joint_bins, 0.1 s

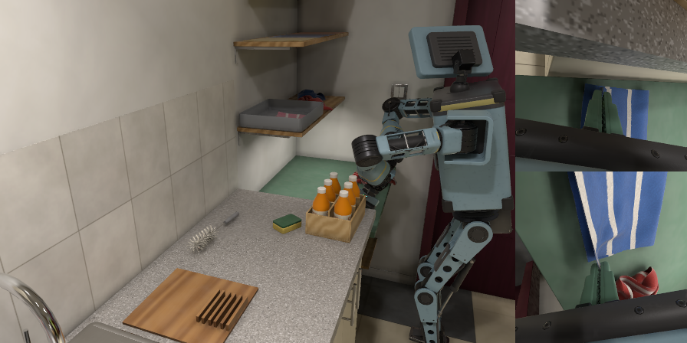R joints 97 27 -128 124 38 -79 22, 366 -155 838, 43 -15 -89, 90 9 42, 2. L joints 99 28 -132 119 -138 87 13, 391 233 839, 43 42 -80, 90 -19 38, 2. Torso joints 494. Base. Camera 99 1811 1659, 39 -85 -36, -91 -41 -2

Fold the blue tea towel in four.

122 129 129 128 119 125 129 10 125 127 125 128 121 129 132 1 128 128 128 128
